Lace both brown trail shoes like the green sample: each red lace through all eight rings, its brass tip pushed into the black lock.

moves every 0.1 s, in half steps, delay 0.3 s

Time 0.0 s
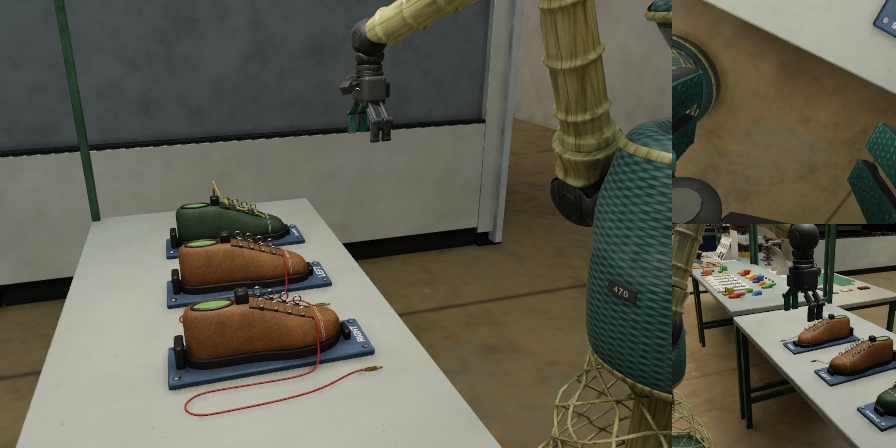C521 R523572597500600500460500592112e594478506

hold
B500500495
B500500482
R501500501 B500500466
R504500504 B500500451
B500500441
R501498501 B500500436
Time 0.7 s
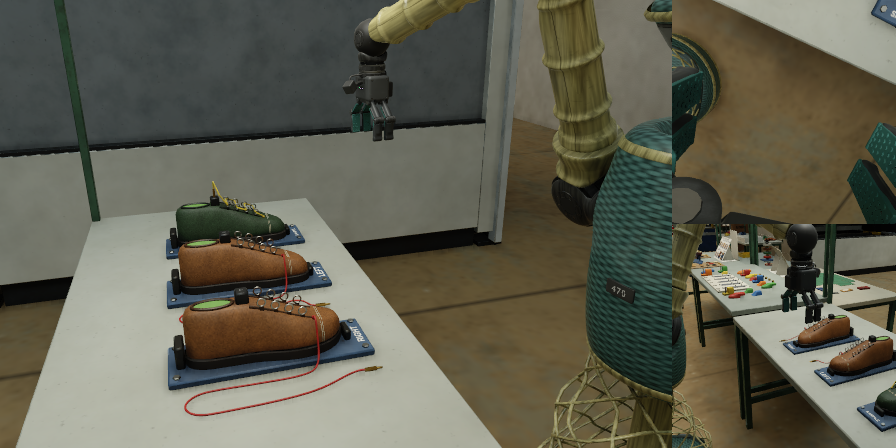C521 R527572602500600500464500593112e594479508

B500500436
B500500442
B500500452
B500500467
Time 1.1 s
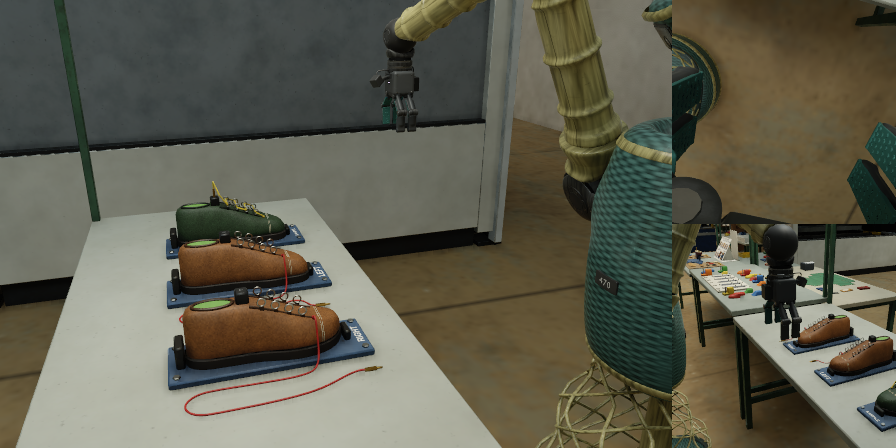C521 R548572629500600500481500598112e596478523

B500500483
R497500497
R496500496
hold
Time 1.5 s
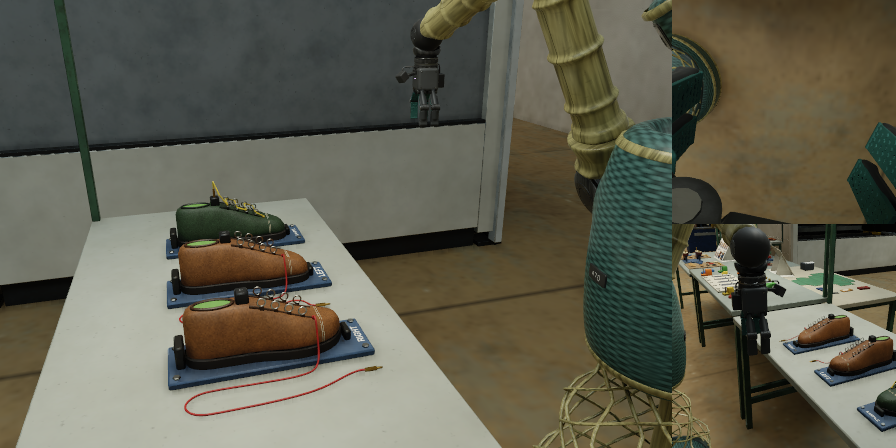C521 R565572645500600499494501600112e600478535

hold
hold
R500504500
R500514500e500516500
R501528499e501532499
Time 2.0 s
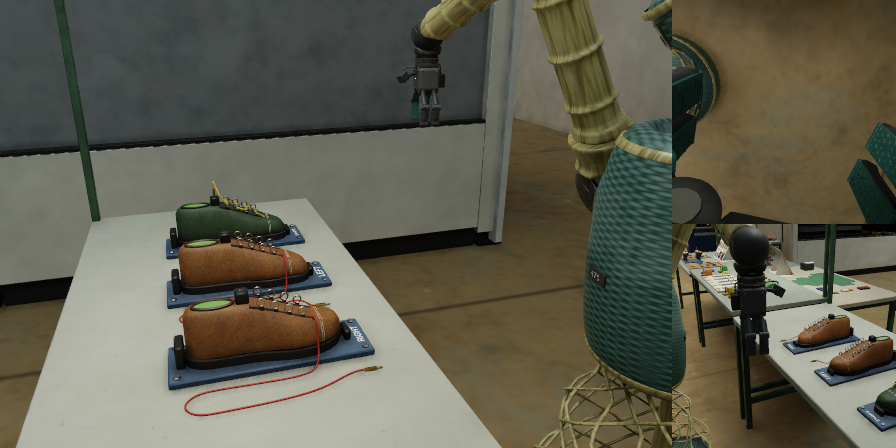C521 R565572645500600500494500600112e600478535

R499540499e501540499
R499548499e499540501
R501548499e497540503
R501542499e499540501
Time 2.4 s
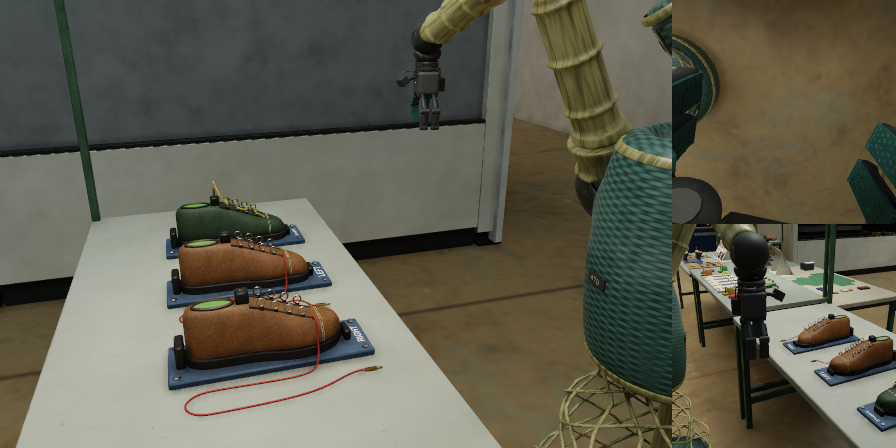C521 R565576645500600500494500600112e600482535

R500538500e501540501
R500542500e501542501
R500542500e500542500
R501540499e500542500
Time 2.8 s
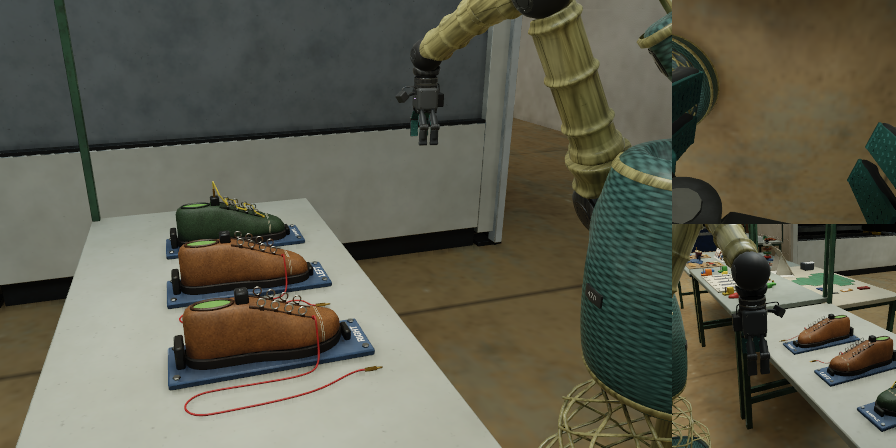C521 R565586645500600500494500600112e599491536

R501540499e500542500
R501540499e500542500
R499538499e500540500
R499536499e500538500
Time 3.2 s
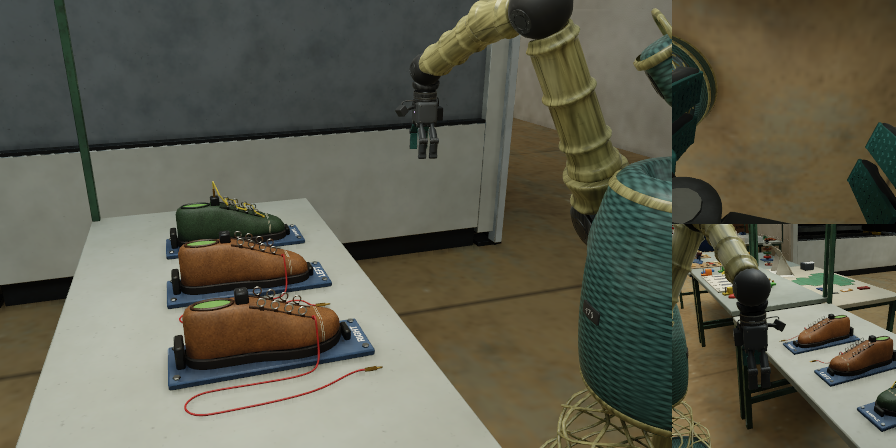C521 R565596645500600500494500600112e599500536

R501532499e501538499
R501522499e503534497
R500508500e501518499
hold
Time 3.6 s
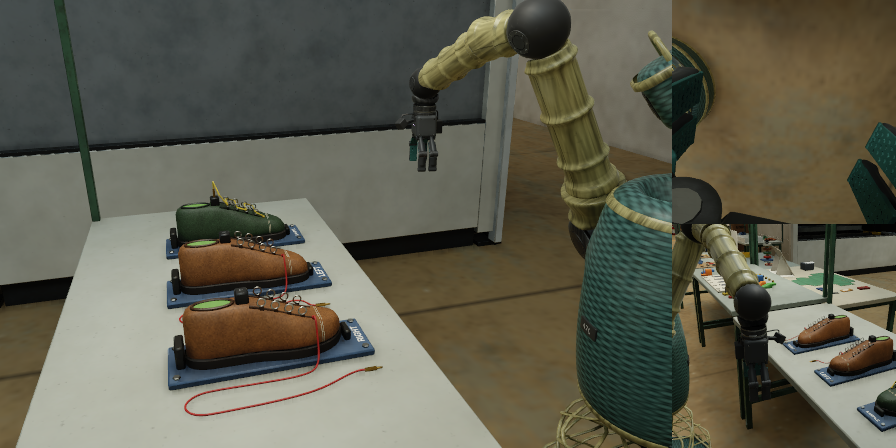C521 R565605645500600500494500600112e599509536

hold
hold
hold
R486498477500500500460
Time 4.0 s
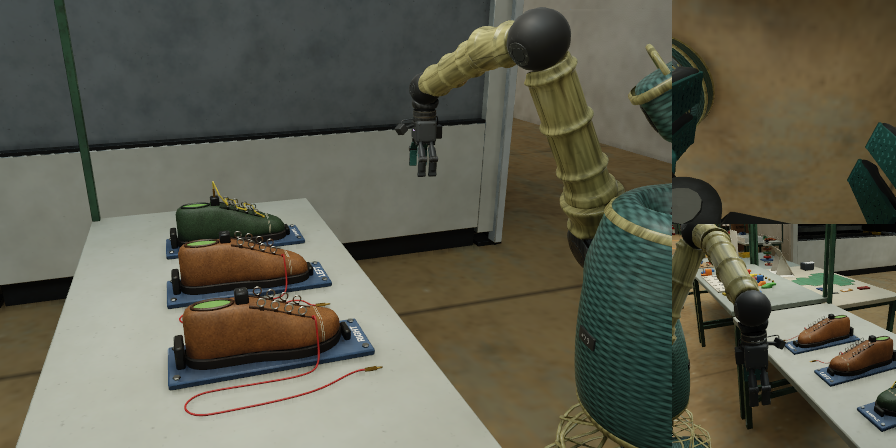C521 R565607645500600500494500600112e600513535

R470496451500498503460
R455496430500498503460e536492463
R451496420499498501460e564476478
R448496417499498501460e577470491
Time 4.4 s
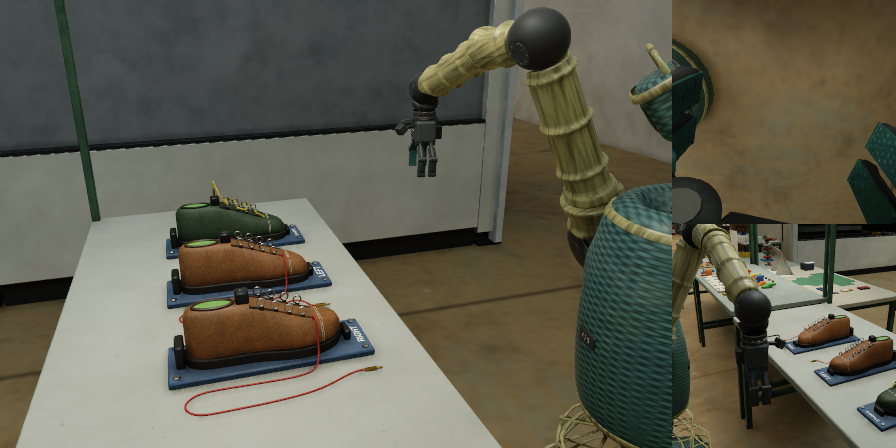C521 R564607643500600499494501600112e600514534

R444496412500498503466e576470502
R441498409e559478499
R441498412498498504500e547484500
R443500414e535488499
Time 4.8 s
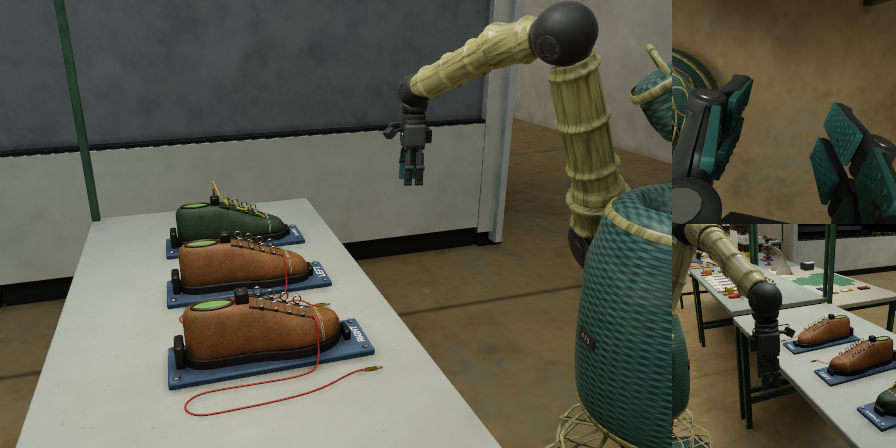C521 R555607629499600499493500600057e611510528

R444500412498498504500e530490505
R444500412e521494502
R443502414497498503500e513496505
R441504412497498503500e507498504
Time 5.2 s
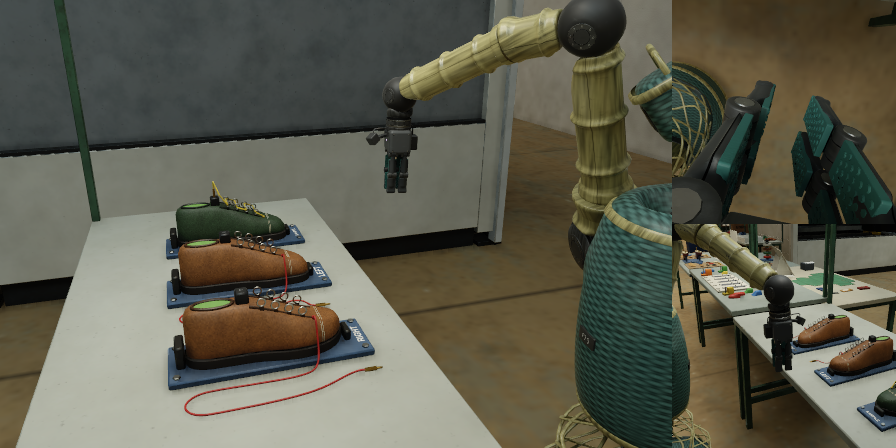C521 R542606609497600500491500600026e621507527

R443504414498498504500e499502493
R443504414498498504500e497500503
R444506412e492502500
R444510415497498503500e486502502
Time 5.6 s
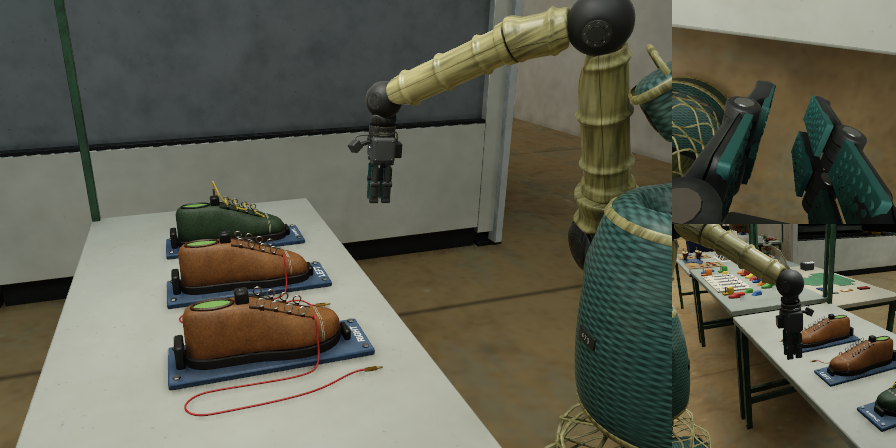C521 R528607588496600500490500599026e624506526

R441510412498496504500e484502507
R444510415e479508498
R445512417498498504500e476506506
R443516414498496504500e474502525
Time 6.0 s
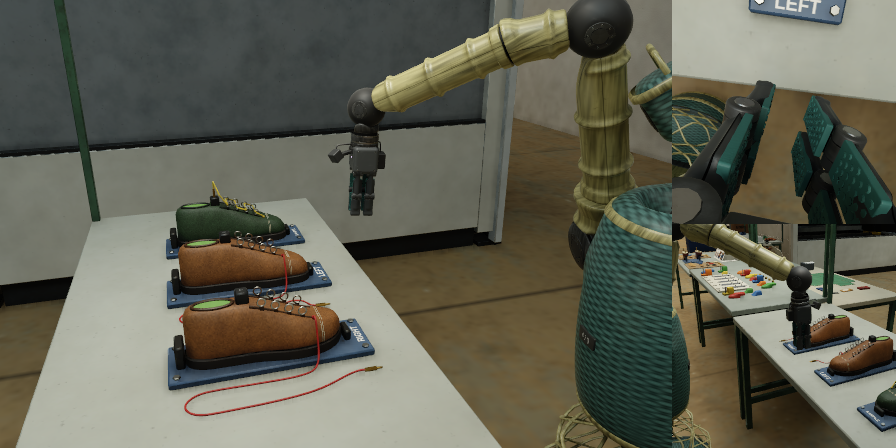C521 R515608569494600500489500599026e622507525

R444516415e468506522
R445522417498498504500e463510516
R447528418498496504500e462512512
R455532432e460514508
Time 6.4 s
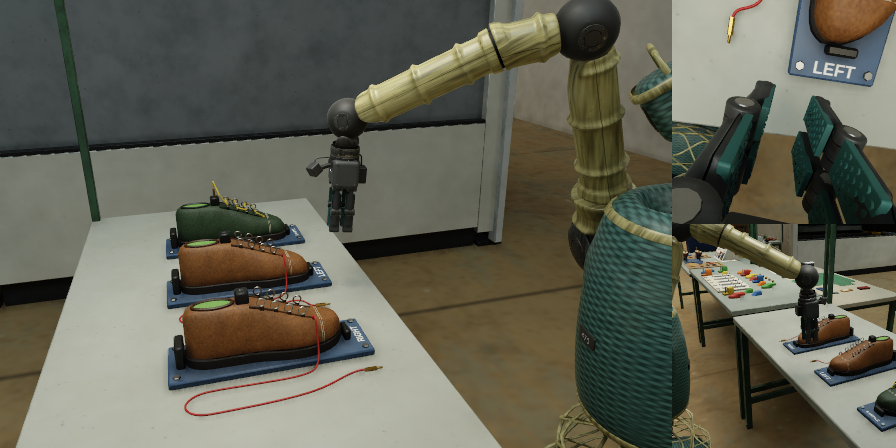C521 R503611549492600500486499599026e616508526

R464536448497498503500e461512517
R478534466e473508518
R489526486e484506507
R497514494e493502501
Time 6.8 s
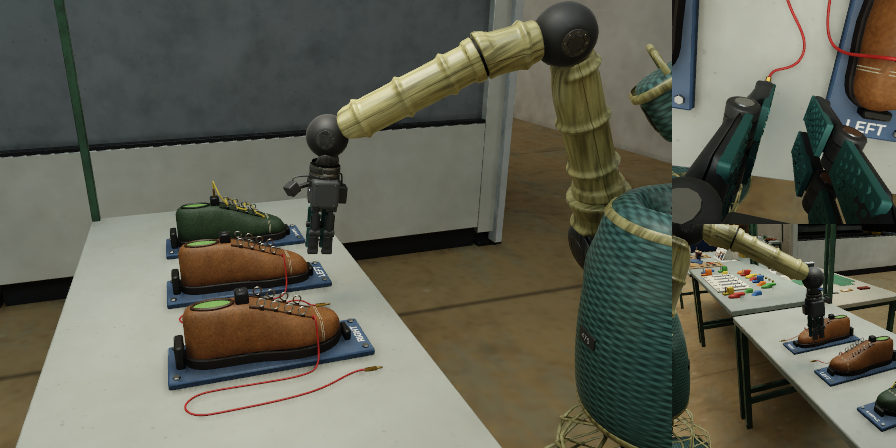C521 R492617532490599499484499599026e608512527

Re499500501
R500500500
hold
R499502501
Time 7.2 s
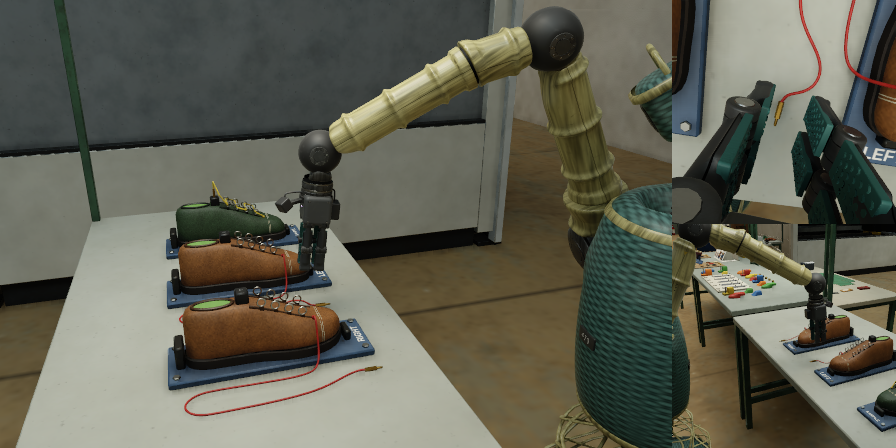C521 R488623527489599498484500599026e603513529

R496514501
R494530503501500501500
R494550503
R494564503
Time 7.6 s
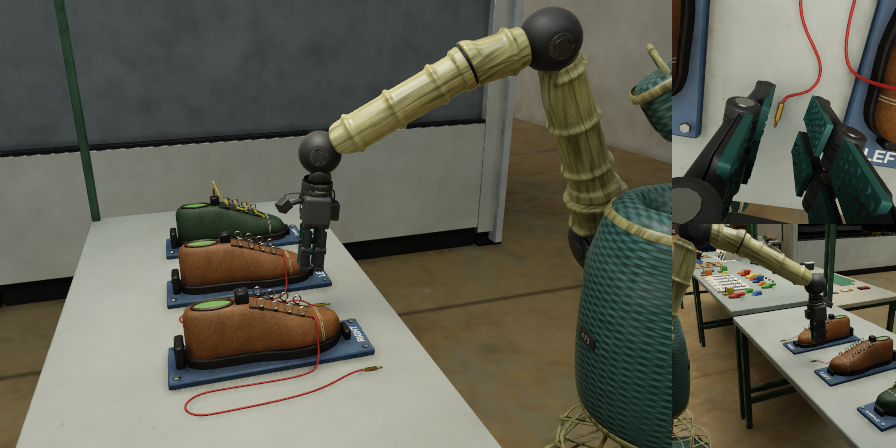C521 R488623527489599498484500599026e603513529

R496564501
R497552500
R500536500
R500522500
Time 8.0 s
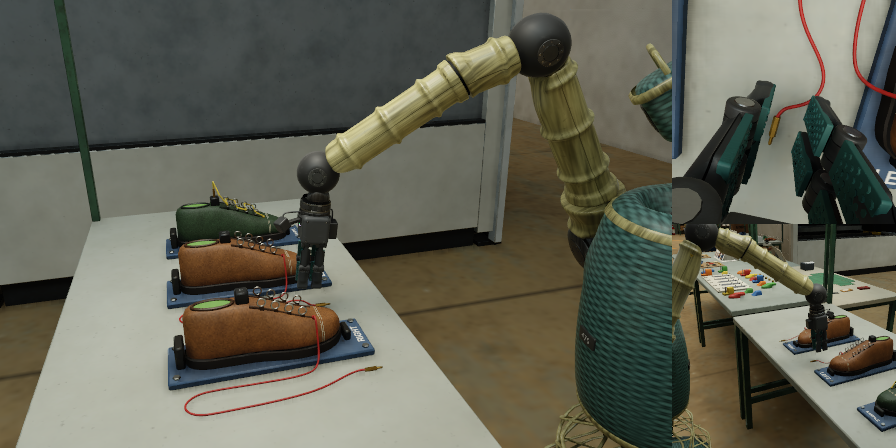C521 R487635528489599499484500599026e598516529

R500512500
R501504499
hold
hold
